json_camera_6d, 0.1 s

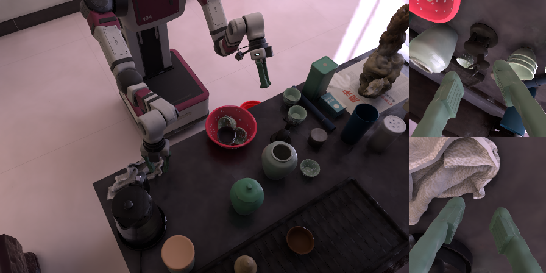R -156 105 1076, 0 67 74, 100 0 0, 30. L 219 -194 1145, 24 95 22, 34 -29 89, 35. Camera 1021, 0 -54 -84
{"right": {"position": [-0.156, 0.105, 1.076], "rotation": [-0.005, -0.741, 0.671, 1.000, -0.005, 0.002], "gripper": 0.030}, "left": {"position": [0.219, -0.194, 1.145], "rotation": [-0.908, 0.136, 0.396, 0.345, -0.295, 0.891], "gripper": 0.035}}

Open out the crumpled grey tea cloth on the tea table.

{"right": {"position": [-0.157, 0.111, 1.087], "rotation": [-0.005, -0.747, 0.665, 1.000, -0.005, 0.002], "gripper": 0.031}, "left": {"position": [0.219, -0.194, 1.145], "rotation": [-0.908, 0.136, 0.396, 0.345, -0.295, 0.891], "gripper": 0.035}}
